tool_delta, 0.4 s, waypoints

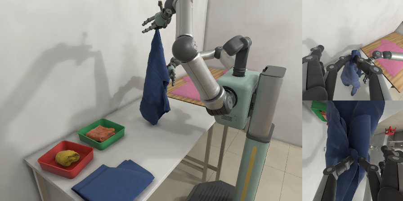R 83 450 1370, -43 30 -85, 90 22 -38, 0, tips 0 -6 144, 23 77 145, 0 7 148, -23 78 145. L 34 112 1311, -29 50 81, 94 1 34, 0, tips 0 10 146, 23 -78 145, 0 -8 148, -23 -86 142. Base. Camera 764, 0 41 91, 100 0 0

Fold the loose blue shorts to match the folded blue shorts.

R500500500t500523486i500500500m500460472r500500500 L500500500t500472484i500499500m500541471r500497499 B500500500
